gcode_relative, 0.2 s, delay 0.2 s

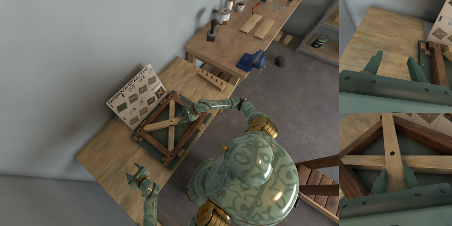R 508 -120 928, 48 63 -61, 79 -61 -1, 38. L 516 318 997, 82 0 -58, 0 -100 0, 60. Base. Camera 247 231 1912, 31 -32 -89, -79 -62 -5

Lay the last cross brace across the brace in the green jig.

T1 G91 G1 X0.3 Y0.1 Z-4.9 A0.0 B0.0 C0.0 S27.5
